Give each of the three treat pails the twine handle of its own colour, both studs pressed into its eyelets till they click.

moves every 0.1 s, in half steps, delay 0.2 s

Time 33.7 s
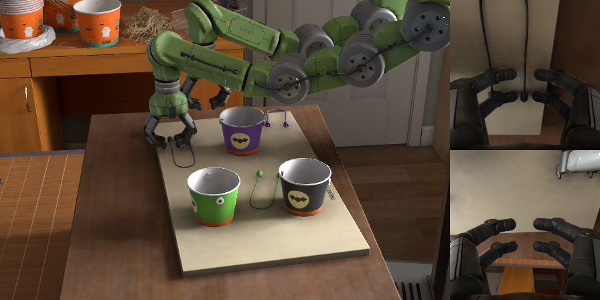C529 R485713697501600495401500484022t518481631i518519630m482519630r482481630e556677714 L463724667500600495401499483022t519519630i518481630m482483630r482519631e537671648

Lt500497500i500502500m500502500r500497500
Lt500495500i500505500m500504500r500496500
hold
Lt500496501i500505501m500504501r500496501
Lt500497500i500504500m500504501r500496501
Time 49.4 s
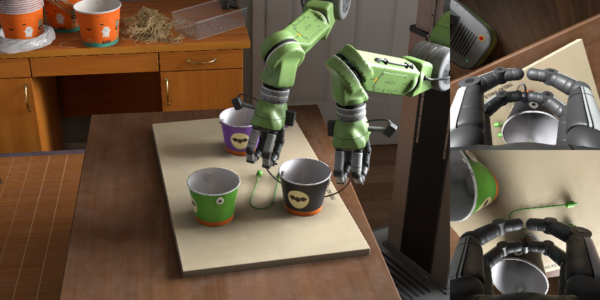C529 R518705606484598485534519592003t518491631i518509630m482511631r482489631e560635686 L565705589510599497465501406003t519509630i518491631m482489630r482511631e615661641

hold
L499498503
hold
Rm500477485
hold
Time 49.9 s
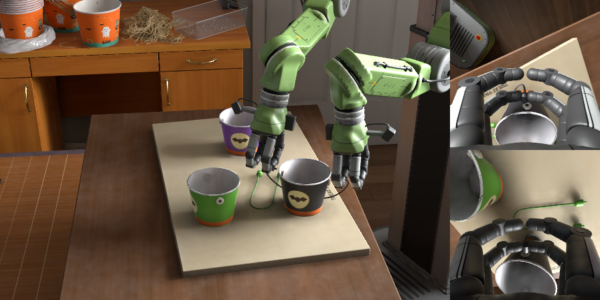C529 R518705604484597484534521592003t518491631i518509630m482511631r482489631e560633684 L564705587509600496465500406003t519509630i518491631m482489630r482511630e614662640

R501498502m500477484 L501498502
L501500502
hold
hold
hold
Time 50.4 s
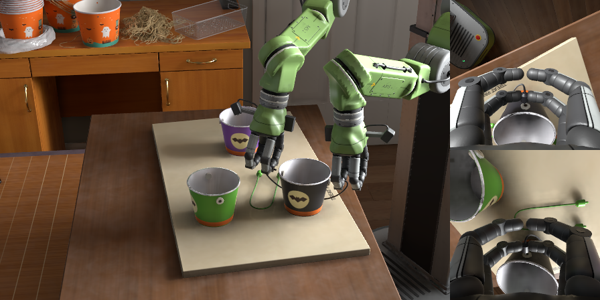C529 R517706604484597484534520592003t518491631i518509630m482511631r482489631e560633683 L564706587509600496465500406003t519509630i518491631m482489630r482511630e614662640

R502500504r500523484 L495498503500496500500
R504502505 L493498503500492500500
R508502503r500524484 L491498504500494500500
R507498501 L492498506
R507498501m500476484
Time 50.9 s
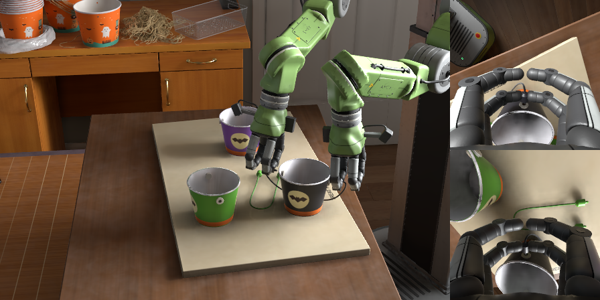C529 R518706604484597484535520592003t518491631i518509630m482511631r482489631e560633683 L562706587509600497468500405003t519509630i518491631m482489630r482511630e612661639

L498500505
R504502503 L500502504
R504504503 L499504503
R504502503 L499502503
R505500502 L497498504
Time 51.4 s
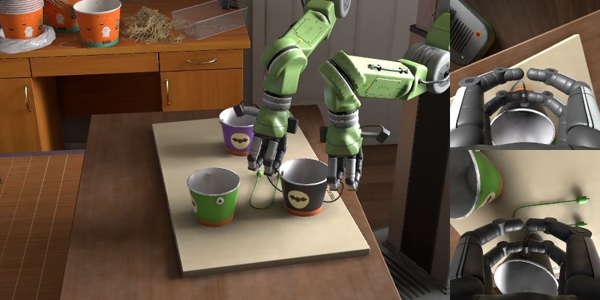C529 R519707603484597484535520592003t518491631i518509630m482511631r482489631e560633683 L561707587509600497468500405003t519509630i518491631m482489630r482511630e612662639

Rm500476483
hold
hold
R508500503 L495498504
R512500501 L492500506
